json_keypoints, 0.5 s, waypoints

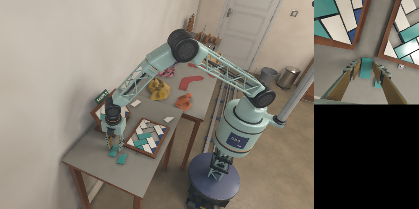R 545 -731 34, 0 0 -100, -16 99 0, 52. Base. Camera 1214 -274 1084, -73 -23 -65, -38 92 10
{"arm": {"points": [545.1, -731.2, 153.5, 550.8, -766.5, 33.4, 539.1, -695.2, 33.7]}, "base": [0.0, 0.0, 0.000]}

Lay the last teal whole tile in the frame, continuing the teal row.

{"arm": {"points": [545.1, -731.2, 150.0, 549.8, -759.4, 30.0, 540.4, -703.0, 30.0]}, "base": [-0.1, 0.0, 0.000]}
